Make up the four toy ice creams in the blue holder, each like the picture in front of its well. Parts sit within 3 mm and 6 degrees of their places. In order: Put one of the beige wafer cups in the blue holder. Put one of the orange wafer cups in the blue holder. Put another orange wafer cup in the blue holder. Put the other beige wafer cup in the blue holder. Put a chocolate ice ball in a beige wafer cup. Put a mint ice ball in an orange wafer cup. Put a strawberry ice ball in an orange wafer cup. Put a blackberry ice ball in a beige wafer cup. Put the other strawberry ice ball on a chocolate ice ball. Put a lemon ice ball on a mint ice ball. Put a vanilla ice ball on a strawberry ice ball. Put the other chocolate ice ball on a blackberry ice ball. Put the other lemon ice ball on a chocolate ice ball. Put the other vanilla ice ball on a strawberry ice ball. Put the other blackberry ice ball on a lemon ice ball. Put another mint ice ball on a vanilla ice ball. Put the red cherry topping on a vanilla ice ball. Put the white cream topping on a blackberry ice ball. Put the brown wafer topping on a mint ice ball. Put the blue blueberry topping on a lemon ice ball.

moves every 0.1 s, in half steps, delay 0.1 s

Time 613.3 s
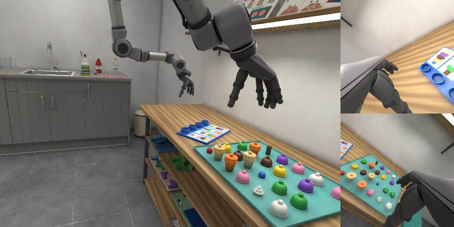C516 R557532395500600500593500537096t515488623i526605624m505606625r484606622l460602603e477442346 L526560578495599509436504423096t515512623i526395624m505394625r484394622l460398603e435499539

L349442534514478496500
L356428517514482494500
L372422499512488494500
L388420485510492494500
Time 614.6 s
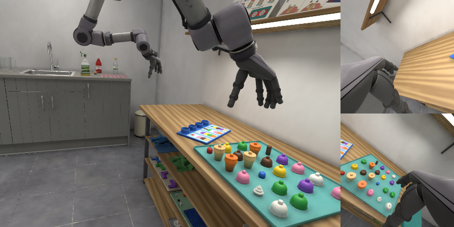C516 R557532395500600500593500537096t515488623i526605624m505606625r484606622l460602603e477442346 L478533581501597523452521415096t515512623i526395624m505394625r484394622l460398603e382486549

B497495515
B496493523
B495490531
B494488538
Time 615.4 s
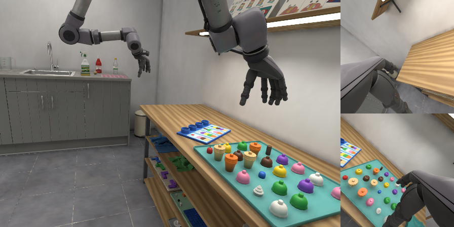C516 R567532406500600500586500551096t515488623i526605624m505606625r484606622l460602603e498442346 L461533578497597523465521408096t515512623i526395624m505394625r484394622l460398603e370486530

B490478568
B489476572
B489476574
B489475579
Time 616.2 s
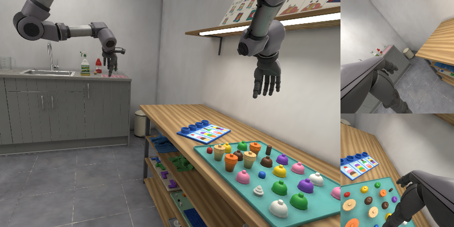C516 R586532446500600500557500582096t515488623i526605624m505606625r484606622l460602603e550442363 L418533557488597520507521402096t515512623i526395624m505394625r484394622l460398603e355486474

B488473584
B488473582
B489474580
B489475578
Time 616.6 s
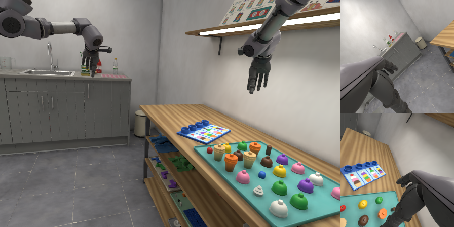C516 R589532475500600500531500595096t515488623i526605624m505606625r484606622l460602603e575442382 L396533534483597515534520408096t515512623i526395624m505394625r484394622l460398603e358486441

B489475576
B490477570
B490479566
B491480562
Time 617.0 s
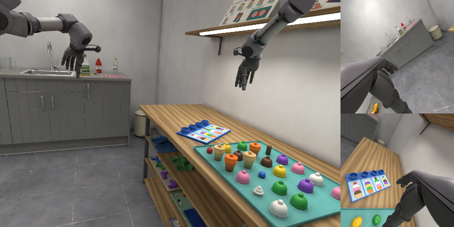C516 R585532498500600500509500600096t515488623i526605624m505606625r484606622l460602603e592442404 L383533512480597511554520418096t515512623i526395624m505394625r484394622l460398603e368486412

B492482556
B493484550
B493486543
B494489536
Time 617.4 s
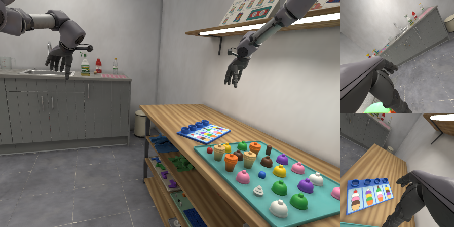C516 R579532513500600500493500600096t515488623i526605624m505606625r484606622l460602603e602442424 L378533495478597508566521428096t515512623i526395624m505394625r484394622l460398603e380486392

B495491529
B497493522
B498495515
B499498507
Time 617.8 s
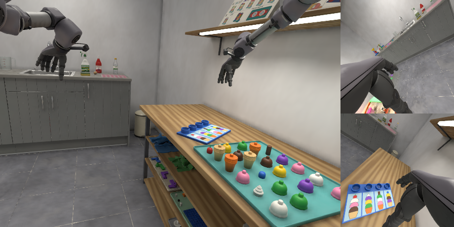C516 R574532523500600500482500598096t515488623i526605624m505606625r484606622l460602603e606442435 L376533483477597505574521436096t515512623i526395624m505394625r484394622l460398603e387486383

hold
hold
hold
hold
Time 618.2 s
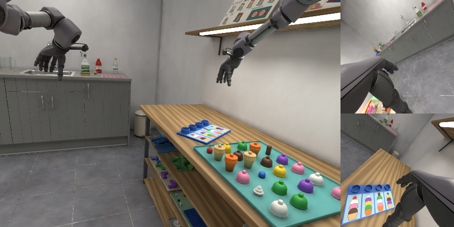C516 R573532524500600500481500598096t515488623i526605624m505606625r484606622l460602603e606442436 L375533482477597505575521437096t515512623i526395624m505394625r484394622l460398603e388486382

R500502500 L500502500
R500512500e500512500 L500512500e500512500
R500526500e502524502 L500526500e500528500
R500542500e497548494 L500540500e502538500
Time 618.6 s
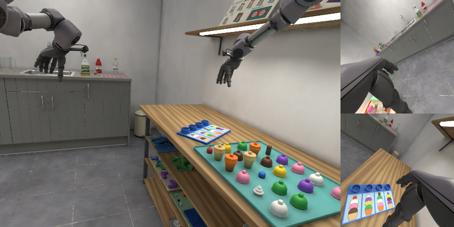C516 R573534524500600500481500598096t515488623i526605624m505606625r484606622l460602603e606443436 L375535482477597505575521437096t515512623i526395624m505394625r484394622l460398603e388487382

R498552500e487574482 L500552500e506544499
R498550500e489568486 L500550498e504544499
R500544500e495552495 L500544500e502542500
R502540502e498544498 L500540502e500540500
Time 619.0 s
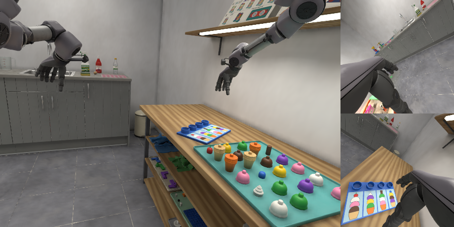C516 R573544524500600500481500598096t515488623i526605624m505606625r484606622l460602603e604456433 L375545481477597505575521437096t515512623i526395624m505394625r484394622l460398603e389496381

R500540500e500540500 L500538500e500540500
R498538500e503534504 L500536500e498540500
R500534500e510520512 L500534500e494540501
R500520500e516496522 L500520500e490530502
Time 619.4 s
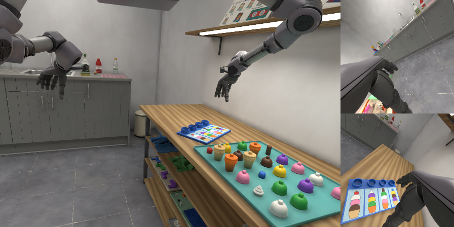C516 R573552524500600500481500598096t515488623i526605624m505606625r484606622l460602603e604465433 L375553482477597505575521437096t515512623i526395624m505394625r484394622l460398603e389505382

hold
hold
hold
hold
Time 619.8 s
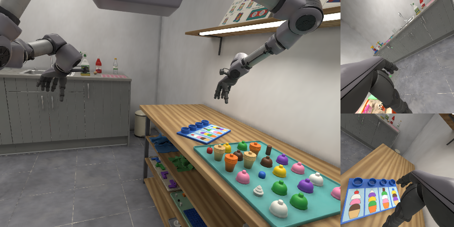C516 R573554524500600500481500598096t515488623i526605624m505606625r484606622l460602603e606464436 L375555482477597505575521437096t515512623i526395624m505394625r484394622l460398603e388509382

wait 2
Rr501494501l500499500
Rr503467498l504482506
Rr505439474l510452499
Rr504446453l512439473
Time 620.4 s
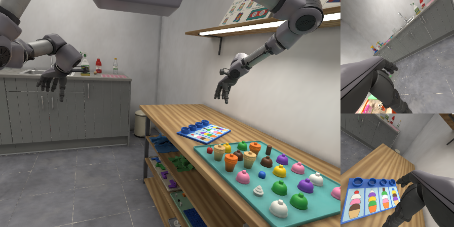C516 R573554524500600500481500598096t515488623i526605624m505606625r485594623l461597605e606464436 L375555482477597505575521437096t515512623i526395624m505394625r484394622l460398603e388509382

Rr501472451l508459454
Rr500494471l502485460
hold
Rr500500496l500500494
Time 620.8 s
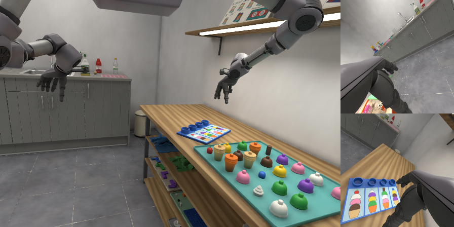C516 R573554524500600500481500598096t515488623i526605624m505606625r489540569l473537563e606464436 L375555482477597505575521437096t515512623i526395624m505394625r484394622l460398603e388509382

R499502494500502500500t500503501i500497501m500497500
R497506482500508500500t500505501i500495501m500495500
R493514461500518500500m500495500
R487524433500530500500t500504501i500495500m500495500
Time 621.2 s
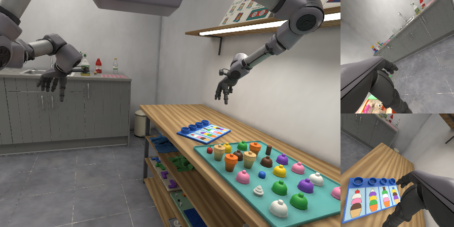C516 R573555521500600500485500599095t515492624i525601626m505603625r489540566l473537560e606465435 L375555482477597505575521437096t515512623i526395624m505394625r484394622l460398603e388509382

R483532412500540500500t500503501i500499500m500499500
R481540400500546500500t500514502i500494501m500494500r500500498l500501498
R480544394500550500500t500502500i500499500m500498500r500499500l500501500
R478546394500550500500t500506501i500496500m500496500r500500499l500500499
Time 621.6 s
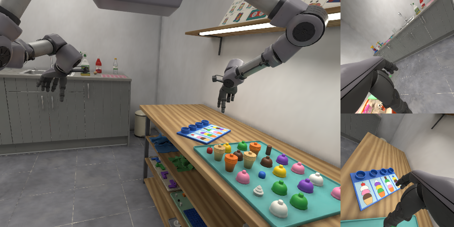C516 R570561505500600500512500599086t515497625i525598626m505599625r489540566l473537559e596476414 L376555482477597505575521437096t515512623i526395624m505394625r484394622l460398603e388509382

R480548392500550500500t500494498i500502499m500501500r500500501l500500501
R480552394500548500500t500497499
R481552398498546500500t500496499i500502500m500501500
R480550408500544502500
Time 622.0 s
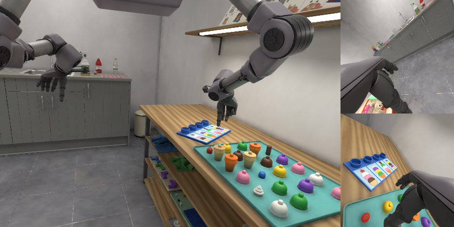C516 R565573479501600500552499586085t515497625i525597625m505597625r489540566l473538560e570488388 L375555481477597505575521437096t515512623i526395624m505394625r484394622l460398603e388509382

R484544418500538502500
R489536435500530500500
R493526457500522500500
R495516472498514500500
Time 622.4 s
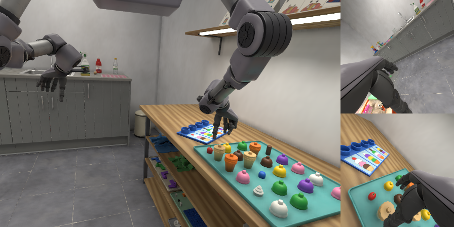C516 R562582463500600501572499569086t515496625i525597626m505597625r489540566l473538560e552489378 L375555481477597505575521437096t515512623i526395624m505394625r484394622l460398603e388509382

R497510482498506500500
R501504492500502500500
R500502498500502500500
R500500500
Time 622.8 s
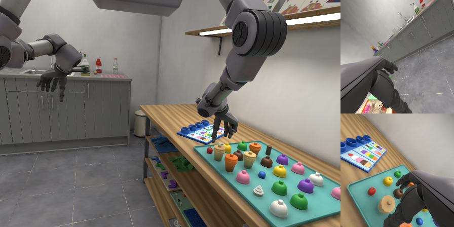C516 R561583459500600500576500566086t515496625i525597626m505597625r489540566l473538560e548489376 L375555482477597505575521437096t515512623i526395624m505394625r484394622l460398603e388509382

hold
hold
R502526502t500501500m500499500
R502550502t500504500i500496500m500495500
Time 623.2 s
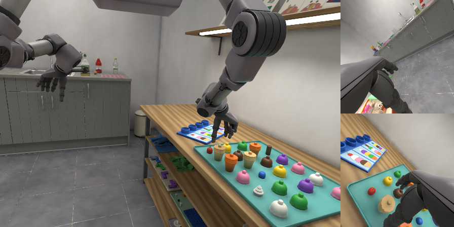C516 R561584459500600500576500565086t515496625i525597626m505597625r489540566l473538560e548489377 L375555482477597505575521437096t515512623i526395624m505394625r484394622l460398603e388509382

R501554504t500507500i499493500m500492500
R500546502t500510500i499490500m500490500
R500534500t500511500i499490500m500489500
R500520500t500511500i499490500m500489500
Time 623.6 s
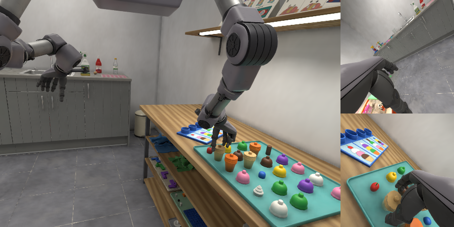C516 R561595460500600500576500565068t515505625i524588626m505588625r489540566l473538560e547495381 L375555482477597505575521437096t515512623i526395624m505394625r484394622l460398603e388509382

R500508500t500510500i499490500m500489500
R500504500t500509500i499489500m500489500
Rt500509500i500495500m500495500
Rt500497500m500501500
